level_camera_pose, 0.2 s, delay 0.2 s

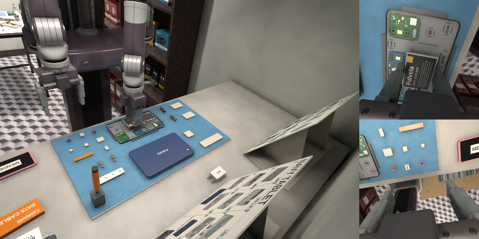R -305 424 570, 0 100 0, -76 0 -65, 94. L -105 529 669, 1 100 0, -62 1 78, 51. Base. Camera 578, 9 60 79, 99 -14 0
R424606393500600500424500435094 L474632417501600500438501578051 B500500500

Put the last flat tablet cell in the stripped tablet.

L471636417501600500436500577047
